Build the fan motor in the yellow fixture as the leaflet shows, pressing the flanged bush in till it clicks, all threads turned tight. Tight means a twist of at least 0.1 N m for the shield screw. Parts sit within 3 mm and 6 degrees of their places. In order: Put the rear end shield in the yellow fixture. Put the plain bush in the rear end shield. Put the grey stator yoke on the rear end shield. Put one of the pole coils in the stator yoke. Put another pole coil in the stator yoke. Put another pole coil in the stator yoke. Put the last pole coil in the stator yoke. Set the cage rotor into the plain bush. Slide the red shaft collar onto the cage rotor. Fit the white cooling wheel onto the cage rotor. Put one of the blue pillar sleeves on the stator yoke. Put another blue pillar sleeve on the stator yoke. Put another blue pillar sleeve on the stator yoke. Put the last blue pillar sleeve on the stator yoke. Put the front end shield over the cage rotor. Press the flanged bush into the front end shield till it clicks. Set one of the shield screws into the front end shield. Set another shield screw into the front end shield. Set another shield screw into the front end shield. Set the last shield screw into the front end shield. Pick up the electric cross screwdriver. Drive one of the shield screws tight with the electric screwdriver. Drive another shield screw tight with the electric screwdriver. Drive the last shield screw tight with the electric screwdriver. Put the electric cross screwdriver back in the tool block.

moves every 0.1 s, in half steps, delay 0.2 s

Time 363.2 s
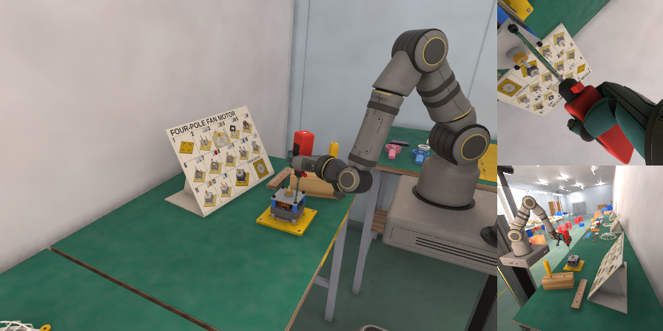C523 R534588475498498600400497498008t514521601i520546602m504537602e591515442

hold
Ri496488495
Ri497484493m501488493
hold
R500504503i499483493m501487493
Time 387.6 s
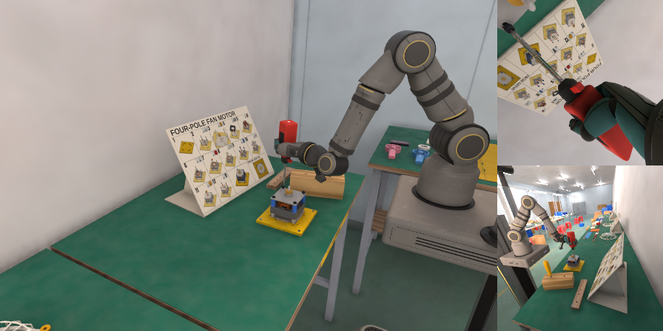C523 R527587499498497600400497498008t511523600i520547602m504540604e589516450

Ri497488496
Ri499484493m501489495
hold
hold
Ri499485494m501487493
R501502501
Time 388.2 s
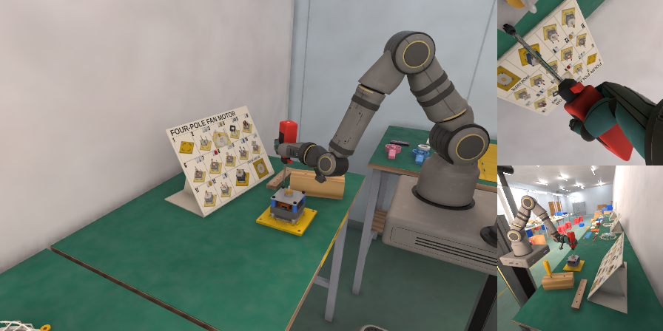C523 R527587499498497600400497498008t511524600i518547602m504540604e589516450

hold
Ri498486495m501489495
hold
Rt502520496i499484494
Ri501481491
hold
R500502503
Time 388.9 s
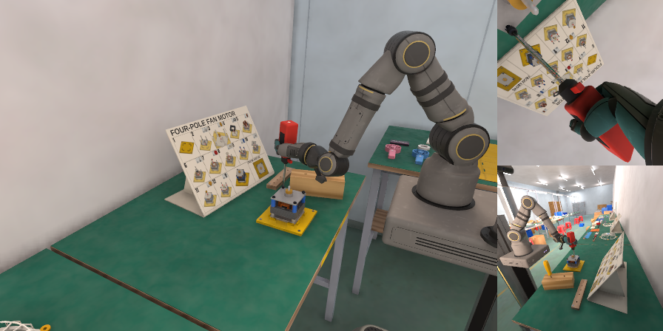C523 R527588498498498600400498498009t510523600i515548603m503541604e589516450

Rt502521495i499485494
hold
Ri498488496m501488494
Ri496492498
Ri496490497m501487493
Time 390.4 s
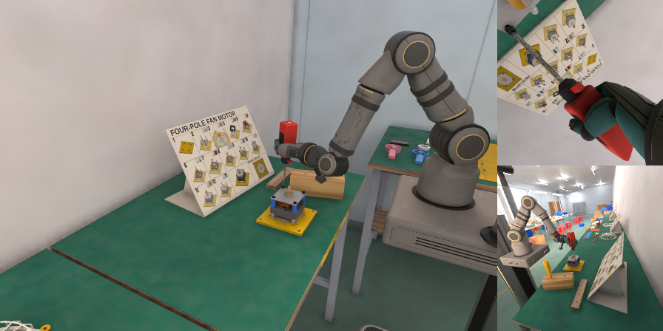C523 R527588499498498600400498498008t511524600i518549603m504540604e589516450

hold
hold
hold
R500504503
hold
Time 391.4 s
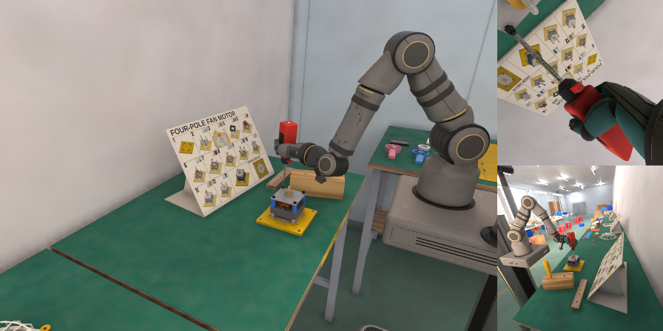C523 R527588499498498600400498498008t511524600i518549603m504540604e588516450

hold
hold
R500504503
Rt503520495i498484493m501489495
hold
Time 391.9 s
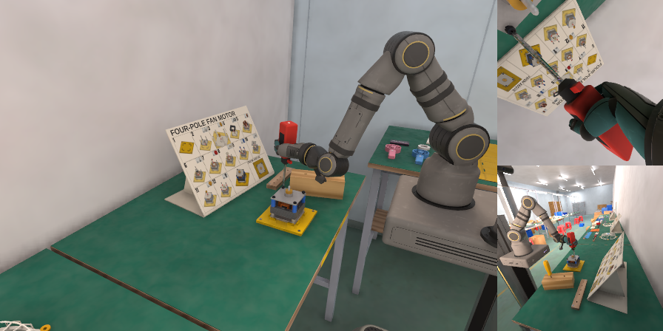C523 R527588499498498600400498498008t511524600i518549603m504540604e588516450

R501504501i499483492
Ri501481491
R499504501500500500500i500482493
Ri498487496
hold
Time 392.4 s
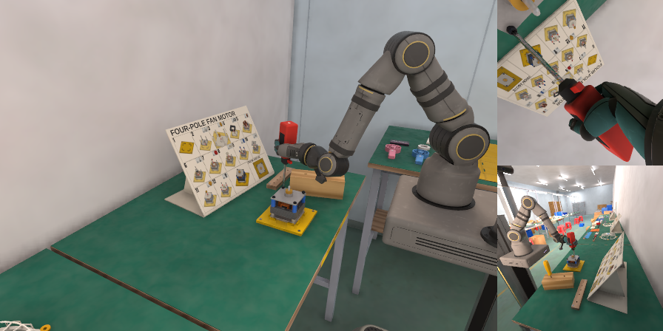C523 R527588499498498600400498498008t512524600i519547602m503541604e588516450

hold
Ri498484493
hold
Ri497486494
Ri496489496
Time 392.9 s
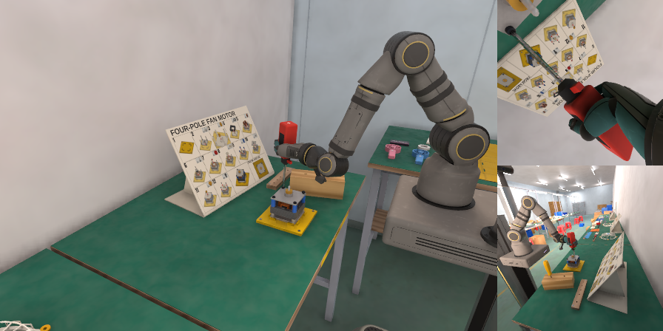C523 R527588499498498600400497498008t512524600i520548603m503541604e588516450

hold
Ri499484493
R500504503
hold
Ri501482492
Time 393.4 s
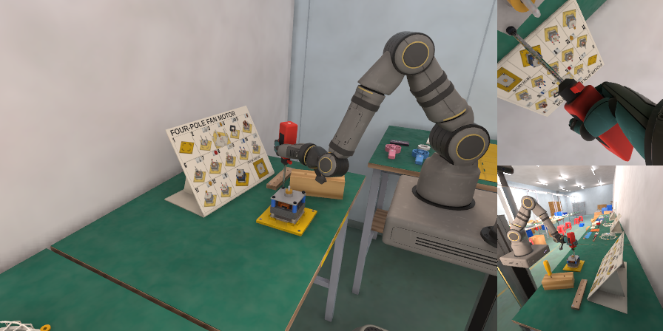C523 R527588499498498600400498498008t511524600i516548602m503541605e588516450

hold
R499504501
Ri499485494
Ri499486495
hold
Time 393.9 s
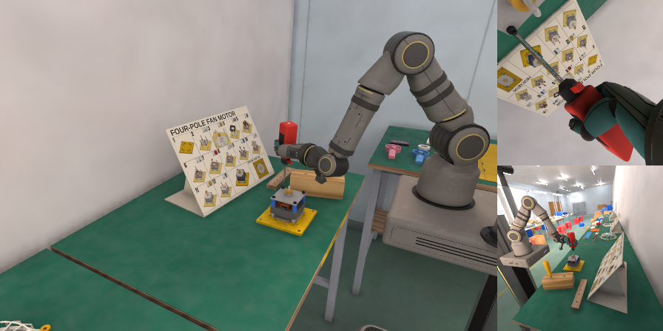C523 R527588499498498600400498498008t512524600i518547602m503541604e588516450

Ri498487495
Ri497488496
hold
Ri498486495
Ri498484494
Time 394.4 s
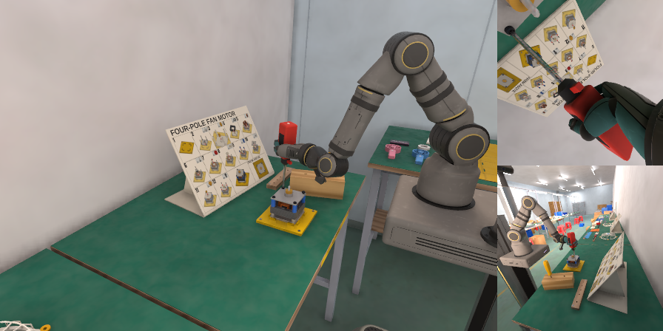C523 R527588499498498600400498498008t512524600i519548603m503541605e588516450

hold
hold
Ri501481491
hold
hold
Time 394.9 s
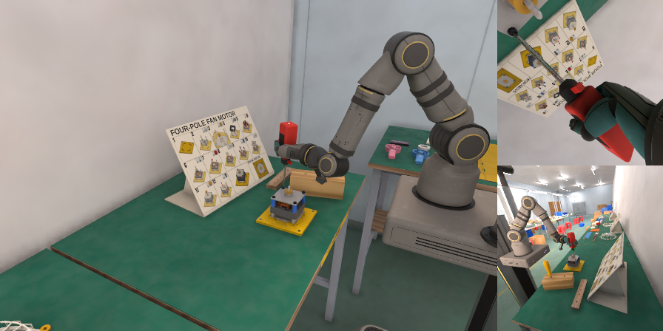C523 R527589498497498600400499497009t511524600i515549603m503541605e588516450

Ri500484493
hold
Ri499486495
R503506503i497489497m502488494
hold
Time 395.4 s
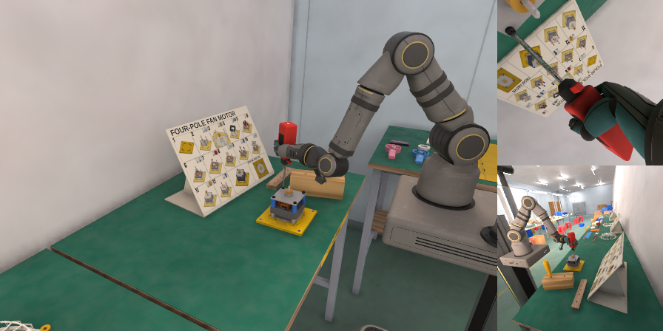C523 R527588498497498600400498497008t512524600i520547602m503541605e588516450

Ri499483493m502488494
Rt504519496m502490496
Ri498484494
Ri496490497m502488494
Rm501484491
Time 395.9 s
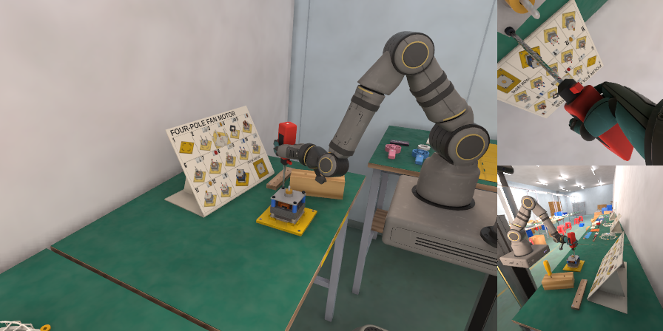C523 R526588498496498600400498496009t513524601i522548603m504541605e588516450

Ri497485494
Rm502488494
Ri498483493
Ri499482492m502489495
Ri499483493m502490496
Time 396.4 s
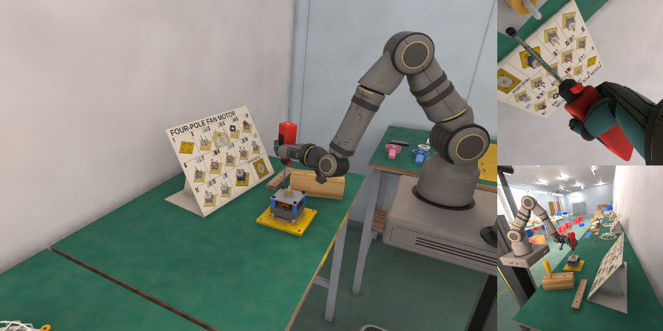C523 R527589498496498600400499496008t511524600i517549603m503541604e588516450

Ri498486495
Rt503520495i497489496
hold
Ri497486495m502488495
hold
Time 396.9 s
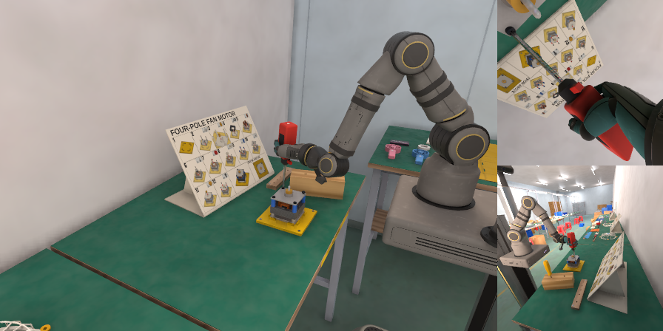C523 R527589498497498600400498497009t512524600i519549603m502542605e588516450

Rt503519496i498484494m502488494
R500500503i500482493m502486493
R500496503i500481492
Ri502480491m502488494
R500494503i501482492
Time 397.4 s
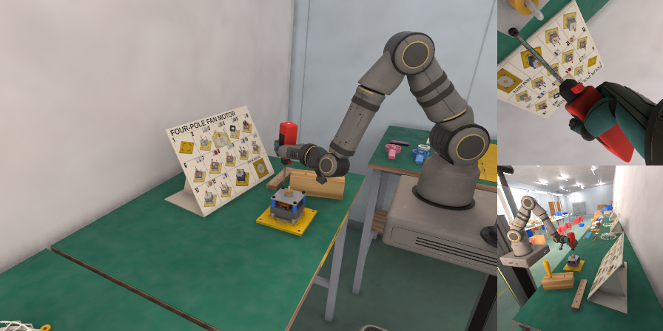C523 R527589498497498600400499497009t511524601i515549602m503541605e589516450

R500496503501498501500t501520495i499485494
R500496503499494501500
R500496503499492501500
R501498501497492500500i495491498
R501498501499490499500i495493498
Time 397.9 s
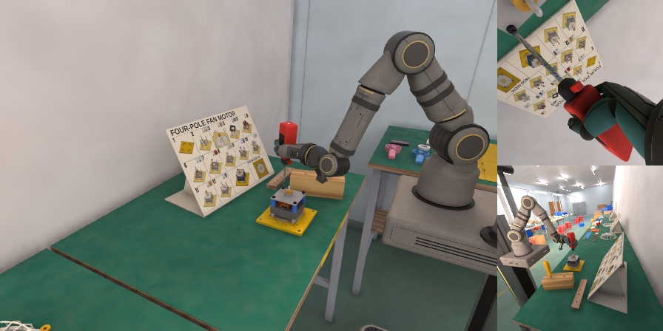C523 R527588499494497600400498494008t514523601i523548602m503540604e589516450

R500498500499490499500i495490497
R499496501499492499500i497484493
R499494501
R499490501i499483493m502490496
R500490503i500483493
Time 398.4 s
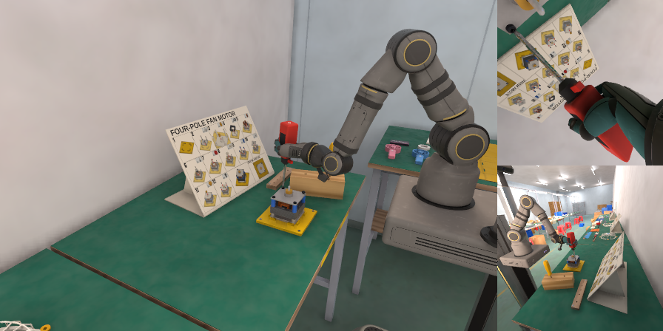C523 R527588499488498599401499488008t513524601i517549603m503541604e590514451

R501492501i499484494
Rt500519496i498486496
Ri500482493m503490495
hold
Rt500520495i498484493m503491496
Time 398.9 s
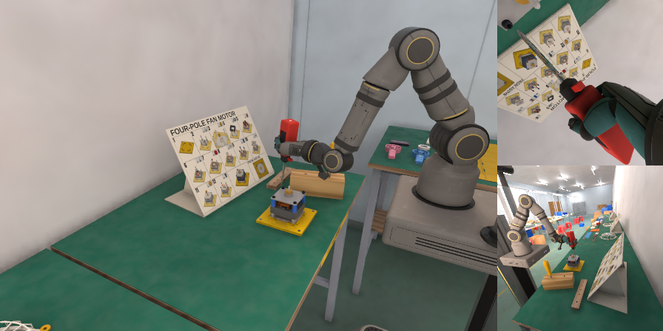C523 R527586499488498599401499487010t512523601i518549603m502541605e591514451

R500494500
R504478499i498485494m502490495
R514460494500504500500i499485494m501483490
R544458481500508500500
R572470467499512501500i498486495m501486492
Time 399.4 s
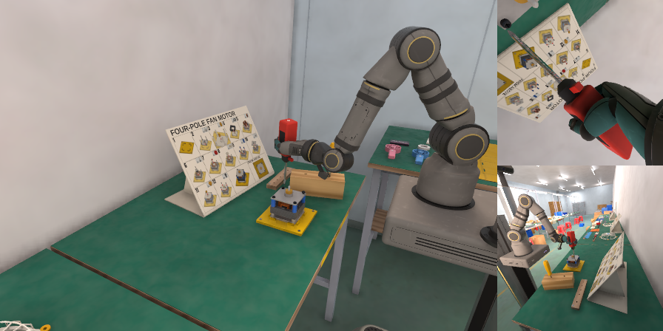C523 R527585498488498599401499488009t512524600i518548602m505541605e594512450

R584492459499514501500i496490497m501489495
R577512464500514500500
R551530477t502520495i498485494
R525536488500508500500i499483492
R508528497
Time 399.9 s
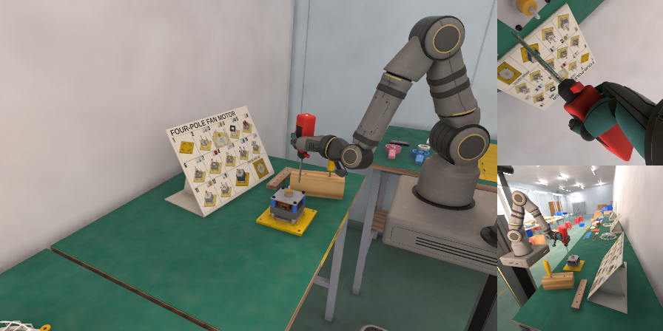C523 R541581491495498600400498495009t511523601i518549603m503540604e600508447

R501514501
Ri502481492
hold
Ri501483493
Rt501520495i500485494
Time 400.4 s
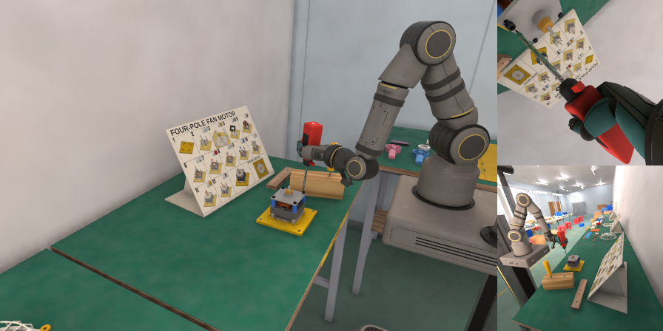C523 R543586490498497600400498498008t512524600i516547602m503540604e596511447

R501500501
hold
R501502501
hold
hold
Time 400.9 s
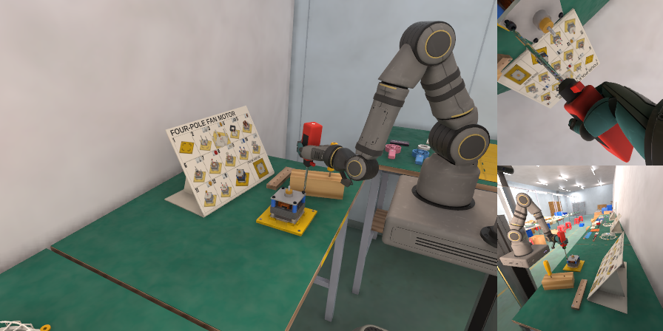C523 R543586490498498600400498498008t512523600i517548602m503540604e596511447

R501500501
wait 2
Rt500520496i500484494
hold
R500498503i500483493
R497498503t500521495i501481492
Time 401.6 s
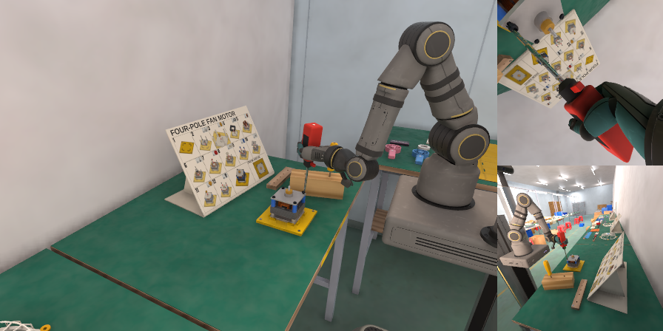C523 R544587490498498600400498498009t512523601i516548602m503540604e596511447

R496498504
Ri498486495m501488494
R497498503
R497498503
hold
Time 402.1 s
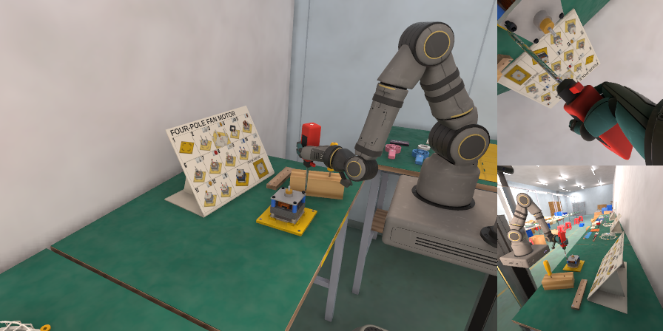C523 R543587490498498600400498498009t511523601i519548603m504541604e596511447

hold
hold
R496498501t502520495
R493498502
R492498500
R493498502
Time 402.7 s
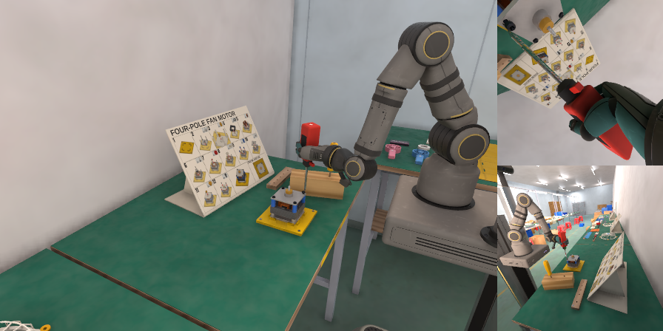C523 R542586491498497600400498498009t511523601i519549603m504541604e595511447

R496500501
R499502501
hold
R500504500
hold
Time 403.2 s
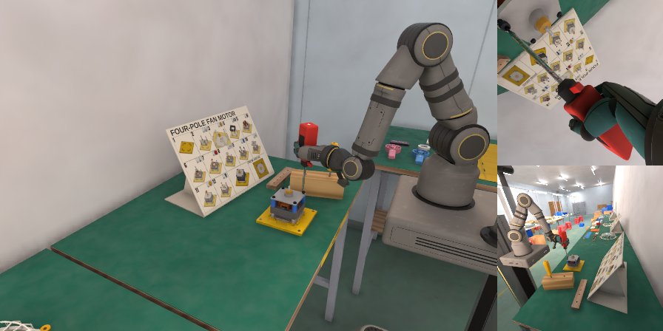C523 R541587490498498600400498498009t511523600i519549603m504541604e595511447

hold
hold
R500502503t504520496i498485494
hold
hold
Ri497487495
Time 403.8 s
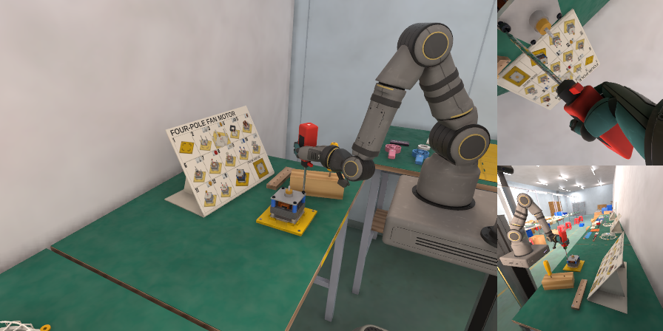C523 R541587490498498600400499498009t510523601i520548603m504541604e595511447

hold
hold
Ri498485494
hold
hold
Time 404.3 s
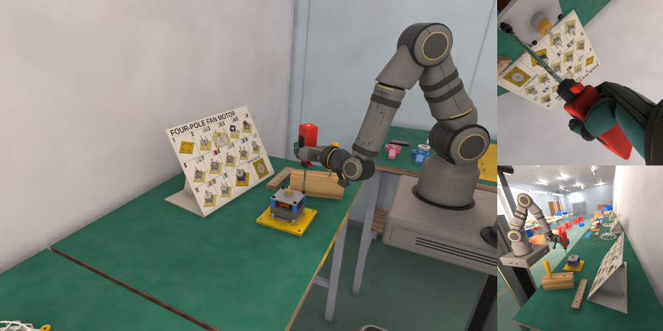C523 R541587490498498600400499498009t511523601i519548603m504541604e595511447

hold
hold
R497502503
hold
R500504503
R500504503t505521495
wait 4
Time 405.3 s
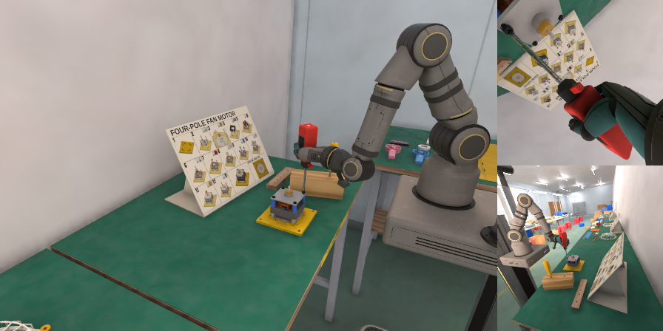C523 R541588490498498600400499498009t512523601i519548603m504541604e594512447

hold
hold
R499504501
hold
hold
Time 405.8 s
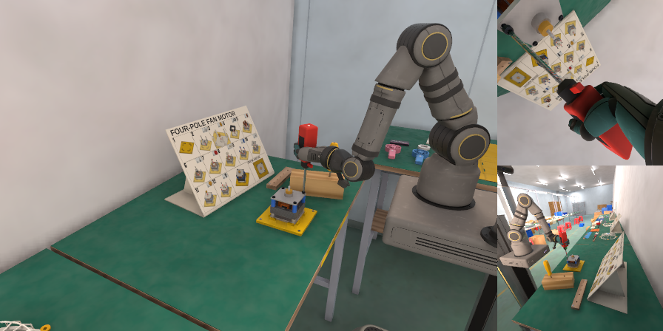C523 R541588490498498600400499498009t512523601i519548603m504541604e594512447

hold
hold
hold
hold
hold
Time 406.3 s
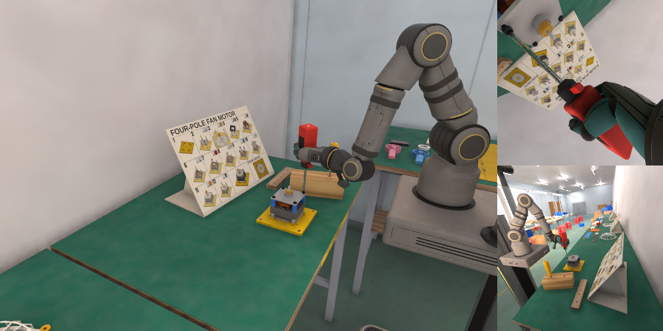C523 R541588490498498600400499498009t512523601i519548603m504541604e594512447

hold
R499504504
hold
hold
hold
